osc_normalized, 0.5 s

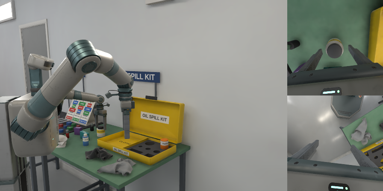R 505 -133 322, 0 0 -100, 0 100 0, 128. L 334 795 78, 0 -1 -100, 64 -77 0, 103. Base. Camera 436 -1297 697, 13 98 -16, 99 -14 -1

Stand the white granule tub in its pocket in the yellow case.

[0.000, 0.000, 0.000, 0.000, 0.000, 0.000, -1.00, -0.006, 0.002, -0.095, 0.009, -0.001, -0.001, -0.54, 0.000, 0.000, 0.000]
